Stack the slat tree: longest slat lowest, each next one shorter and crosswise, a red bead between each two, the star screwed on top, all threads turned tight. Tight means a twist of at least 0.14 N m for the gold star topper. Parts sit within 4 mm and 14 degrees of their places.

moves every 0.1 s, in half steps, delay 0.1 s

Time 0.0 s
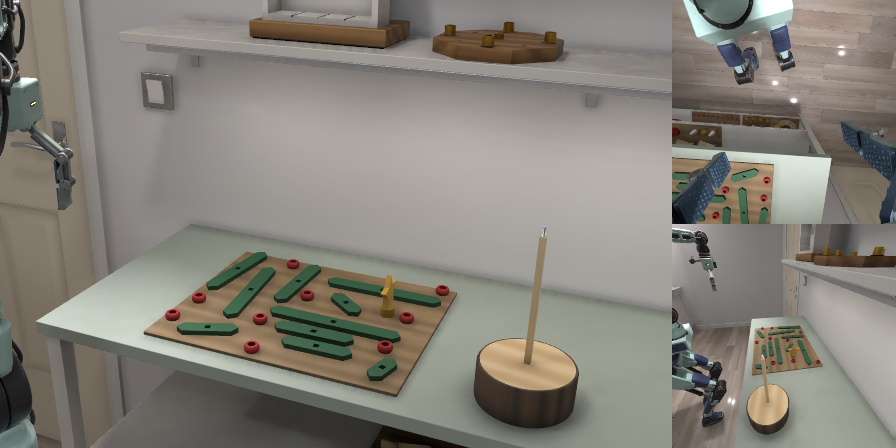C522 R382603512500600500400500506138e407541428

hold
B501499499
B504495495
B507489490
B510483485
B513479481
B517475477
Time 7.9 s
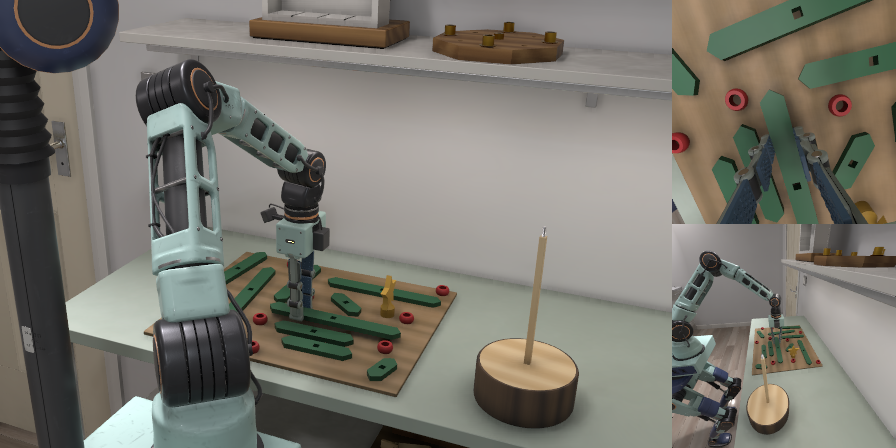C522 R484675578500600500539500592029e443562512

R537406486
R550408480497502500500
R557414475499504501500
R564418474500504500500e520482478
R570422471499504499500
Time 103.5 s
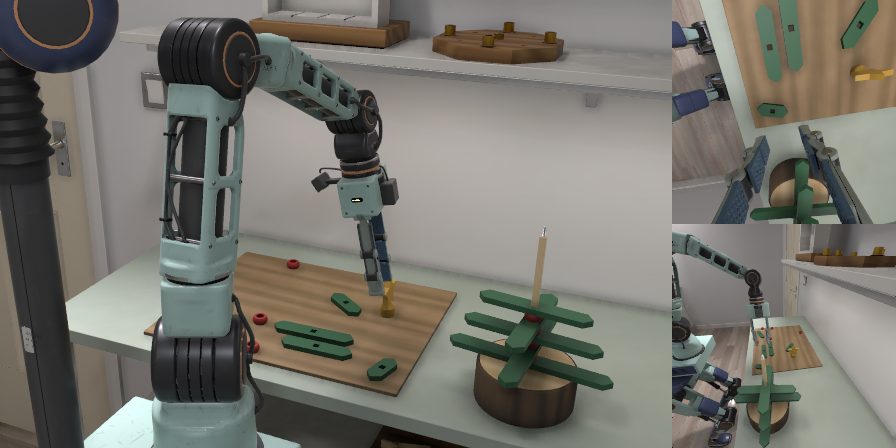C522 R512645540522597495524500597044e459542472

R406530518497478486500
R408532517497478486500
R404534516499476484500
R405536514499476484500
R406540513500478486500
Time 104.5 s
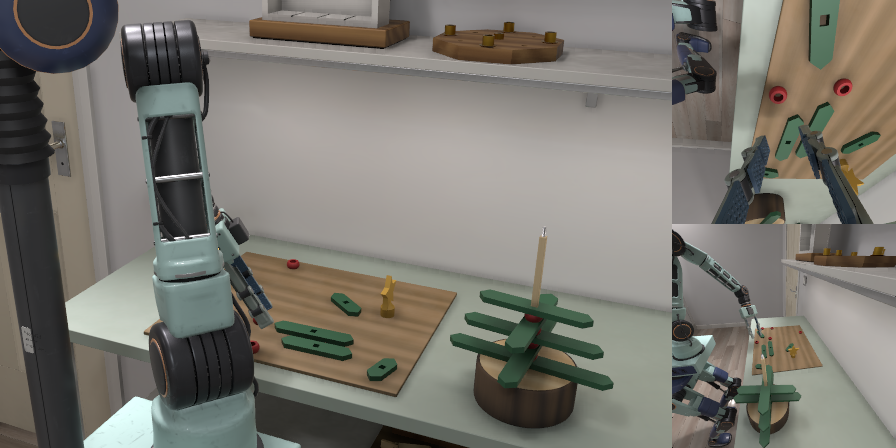C522 R464667549549587506488500599044e443546484

R492524500e483506511
hold
R500502500
hold
hold
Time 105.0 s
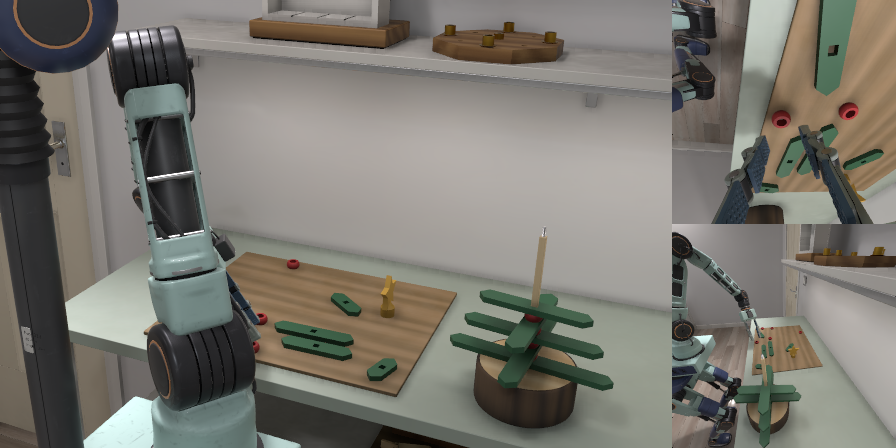C522 R462672549548587506487500599044e440547485

R501512501
R500526503
R500534503
R500532500
R500522500
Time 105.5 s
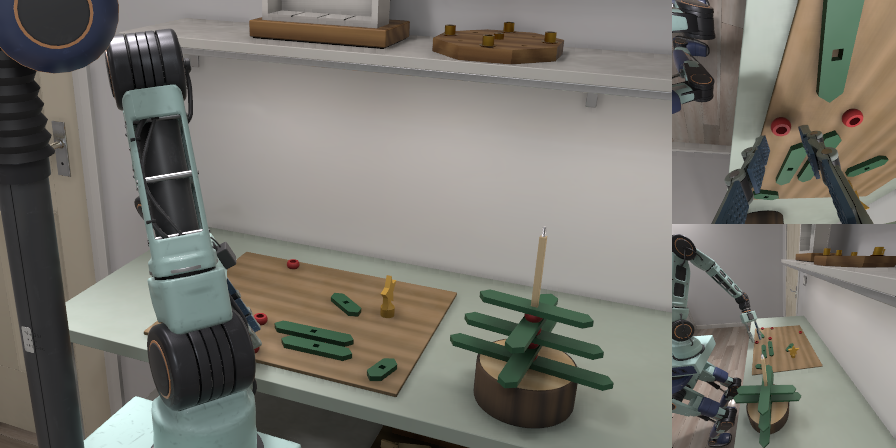C522 R462677549548587506487501599044e438549490

R500510500
hold
hold
R500500500501500501474
hold
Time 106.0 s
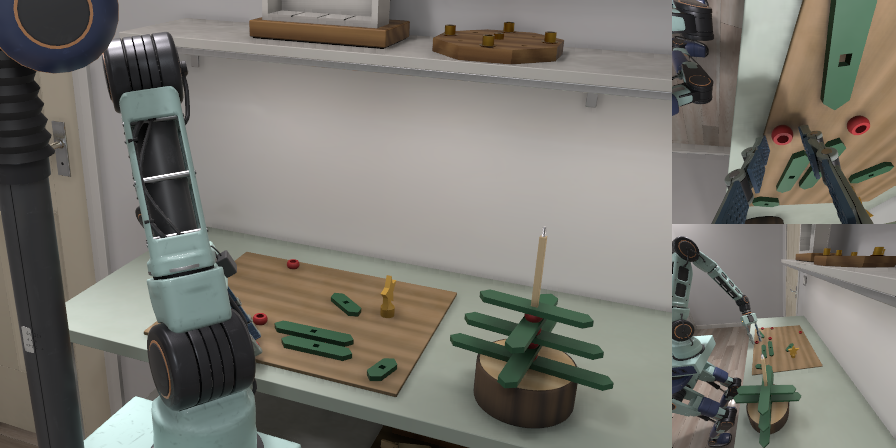C522 R462679549548588506487500599043e437550490

hold
hold
hold
hold
hold
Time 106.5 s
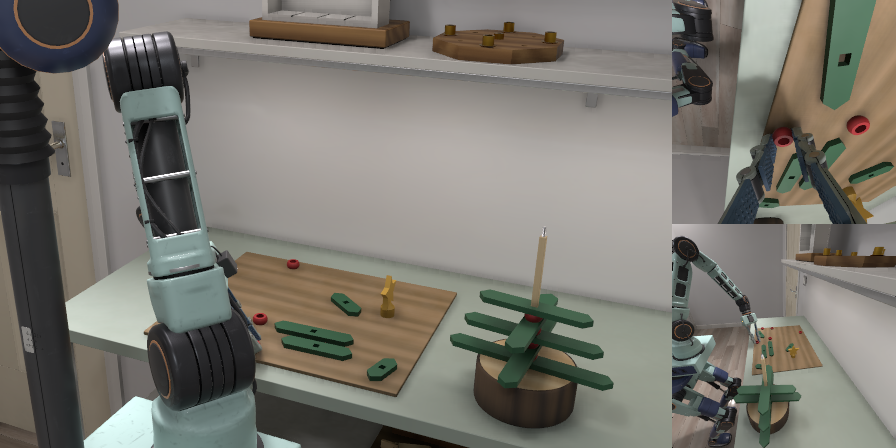C522 R462679549548588506487500599025e437550490

hold
R501486501500500500490
R504470501
R516444502
R528424503499502499500
R545416503499506499500
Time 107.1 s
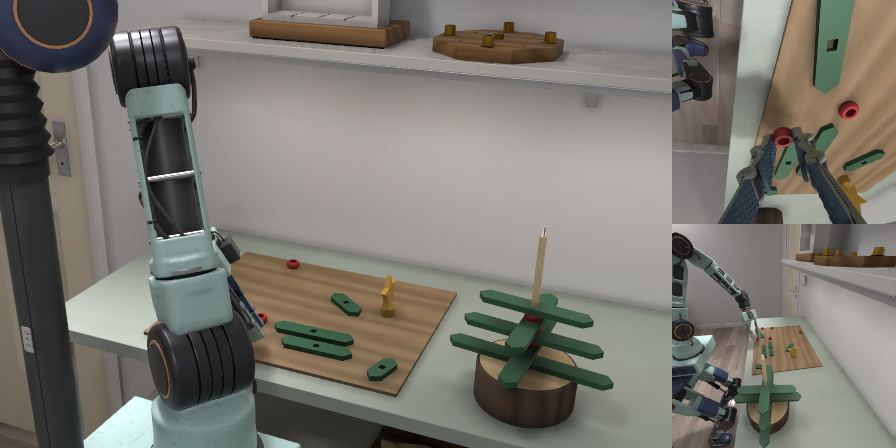C522 R465668550548588506488500599025e443546483

R562420504500510497500
R575426503500512497500
R579432501500514497500
R582436498500514497500
R585438496500514497500
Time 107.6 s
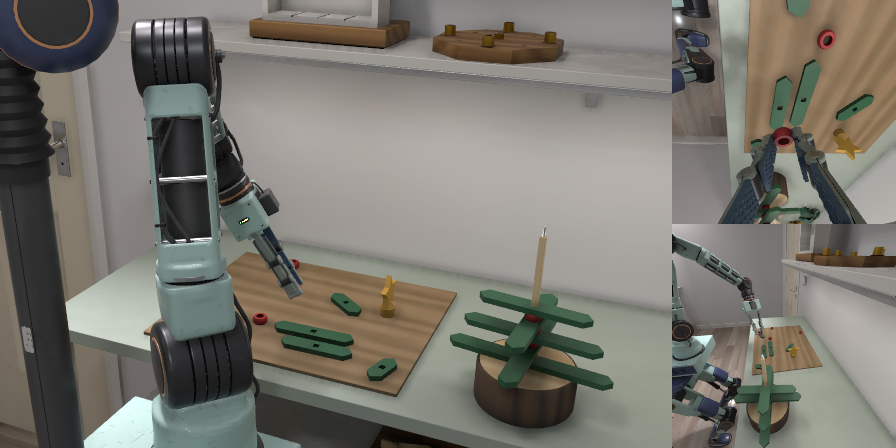C522 R482650550549587502498500600025e451542475

R588440493500514497500
R588444490500514497500
R589448486499514496500
R588448484499514496500
R589448483500514497500
